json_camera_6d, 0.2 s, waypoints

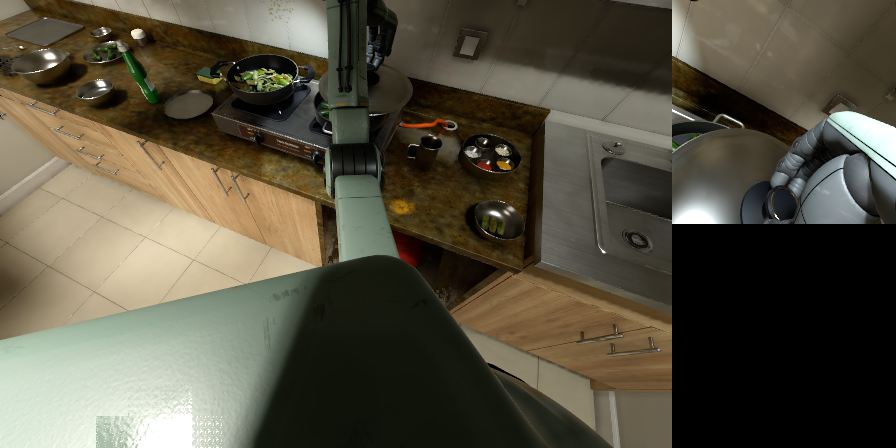R 78 -403 668, 0 53 85, 62 -67 41, 31, tips 20 31 148, 30 80 150, 8 82 149, -13 52 68. Base. Head 76 58. Camera 1526, 0 -53 -85
{"arm": {"position": [0.078, -0.403, 0.668], "rotation": [-0.788, -0.521, 0.329, 0.616, -0.670, 0.414], "gripper": 0.031, "thumb": [0.020, 0.031, 0.148], "index": [0.030, 0.080, 0.150], "middle": [0.008, 0.082, 0.149], "ring": [-0.013, 0.052, 0.068]}, "base": [0.000, 0.000, 0.000], "head": [1.328, 1.012]}

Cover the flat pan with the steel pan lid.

{"arm": {"position": [0.076, -0.403, 0.667], "rotation": [-0.788, -0.521, 0.328, 0.616, -0.670, 0.413], "gripper": 0.017, "thumb": [0.022, 0.053, 0.142], "index": [0.029, 0.069, 0.147], "middle": [0.008, 0.071, 0.145], "ring": [-0.013, 0.052, 0.068]}, "base": [0.025, 0.001, 0.062], "head": [1.328, 1.011]}
